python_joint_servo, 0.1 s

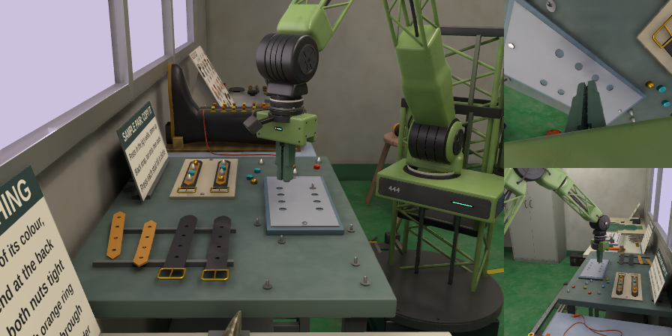R joints 2 30 101 0 49 -1, 826 -26 845, 0 0 -100, -1 -100 0, 3. Torso joints 403. Base. Camera 1618 527 1181, -74 -60 -30, -63 78 0
arm.servo_j([0.033, 0.532, 1.758, -0.003, 0.851, -0.022])
arm.gripper.move(0.003)
torso.move(0.403)
base.move(0.000, 0.000, 0.000)

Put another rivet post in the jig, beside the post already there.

arm.servo_j([0.000, 0.505, 1.812, 0.001, 0.827, 0.008])
arm.gripper.move(0.000)
